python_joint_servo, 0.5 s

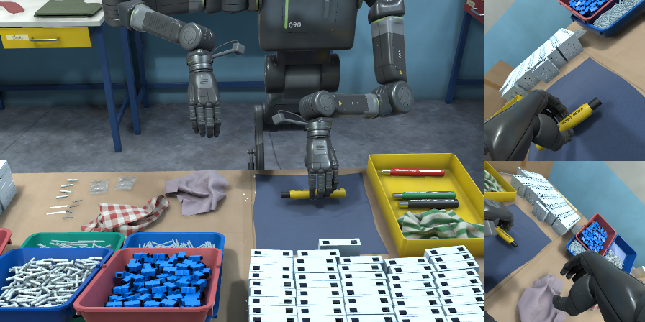R joints 90 76 -96 127 -123 59 -128, 424 -283 193, 0 0 -100, 99 16 0, 40, tips 15 20 125, 21 74 125, 4 75 125, -12 75 122, -27 77 109. L joints 36 5 -56 91 -4 -83 56, 495 -28 37, 8 0 -100, -100 0 -8, 19, tips 15 -30 124, 21 -64 125, 4 -64 125, -12 -63 122, -28 -62 109. Torso joints 295. Base. Camera 1562 -225 808, -85 1 -53, 2 100 -1
right.servo_j([1.578, 1.326, -1.670, 2.223, -2.154, 1.023, -2.240])
right.gripper.move(0.040)
right.move_thumb(0.015, 0.020, 0.125)
right.move_index(0.021, 0.074, 0.125)
right.move_middle(0.004, 0.075, 0.125)
right.move_ring(-0.012, 0.075, 0.122)
right.move_little(-0.027, 0.077, 0.109)
left.servo_j([0.628, 0.090, -0.970, 1.591, -0.062, -1.440, 0.985])
left.gripper.move(0.019)
left.move_thumb(0.015, -0.030, 0.124)
left.move_index(0.021, -0.064, 0.125)
left.move_middle(0.004, -0.064, 0.125)
left.move_ring(-0.012, -0.063, 0.122)
left.move_little(-0.028, -0.062, 0.109)
torso.move(0.295)
base.move(0.000, 0.000, 0.000)

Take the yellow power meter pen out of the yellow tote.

right.servo_j([1.577, 1.326, -1.670, 2.223, -2.154, 1.022, -2.241])
right.move_thumb(0.015, 0.019, 0.125)
right.move_middle(0.004, 0.075, 0.126)
right.move_ring(-0.012, 0.074, 0.122)
left.servo_j([0.623, 0.091, -0.971, 1.584, -0.065, -1.427, 0.988])
left.gripper.move(0.004)
left.move_thumb(0.014, -0.046, 0.119)
left.move_index(0.021, -0.055, 0.123)
left.move_middle(0.004, -0.060, 0.123)
left.move_ring(-0.012, -0.060, 0.121)
